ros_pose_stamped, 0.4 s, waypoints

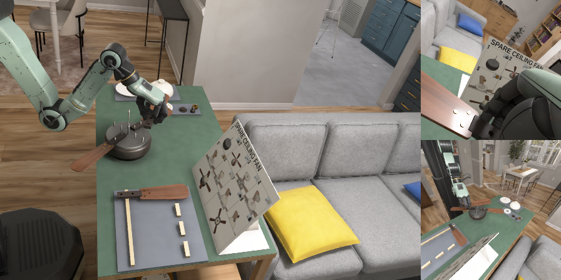R 540 -234 269, 5 1 -100, 86 -51 3, 20, tips 20 36 149, 32 75 150, 8 75 150, -14 52 67. Base. Camera 172 -1248 1014, 43 68 -60, 89 -42 16
pose: {position: {x: 0.5396, y: -0.2336, z: 0.2687}, orientation: {x: 0.868, y: 0.497, z: 0.022, w: 0.007}}
gripper: {position: 0.0196}
thumb: {thumb_x: 0.0197, thumb_y: 0.0362, thumb_z: 0.1486}
index: {index_x: 0.0316, index_y: 0.0749, index_z: 0.1503}
middle: {middle_x: 0.0084, middle_y: 0.0750, middle_z: 0.1500}
ring: {ring_x: -0.0139, ring_y: 0.0516, ring_z: 0.0671}
base: {forward: 0.0000, left: 0.0000, turn_left: 0.000}

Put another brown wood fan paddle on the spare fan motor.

pose: {position: {x: 0.5506, y: -0.1425, z: 0.2715}, orientation: {x: 0.783, y: 0.621, z: 0.027, w: 0.010}}
gripper: {position: 0.0050}
thumb: {thumb_x: 0.0235, thumb_y: 0.0694, thumb_z: 0.1353}
index: {index_x: 0.0286, index_y: 0.0574, index_z: 0.1442}
middle: {middle_x: 0.0071, middle_y: 0.0589, middle_z: 0.1427}
ring: {ring_x: -0.0138, ring_y: 0.0516, ring_z: 0.0670}
base: {forward: 0.0001, left: 0.0000, turn_left: 0.000}
